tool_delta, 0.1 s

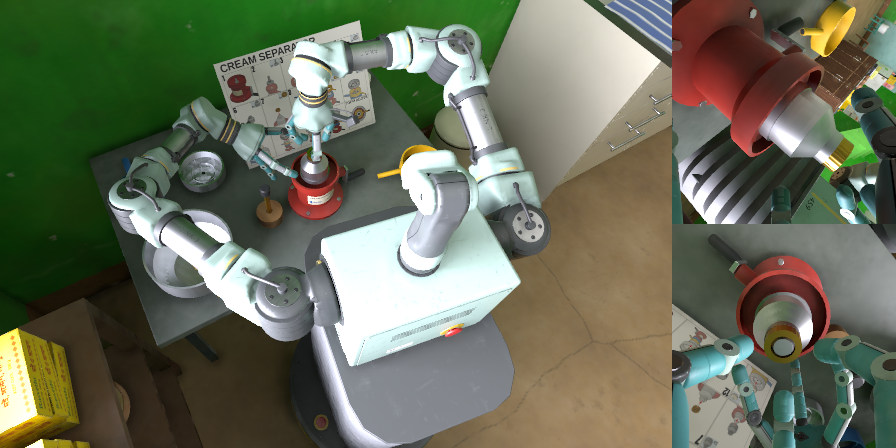R -29 822 667, -1 100 0, -76 0 -65, 53, tips 0 -35 146, 27 19 146, -31 18 146. L -89 903 679, 86 49 -13, 37 -42 83, 136, tips 0 67 153, 85 -49 139, -54 -35 149. Base. Camera 1055, 3 88 48, 100 -3 0

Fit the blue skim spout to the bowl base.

R501500483500500500508t500497501i506502500m497501500 L500501477500500500506t500512496i489507506m483493498 B500500500
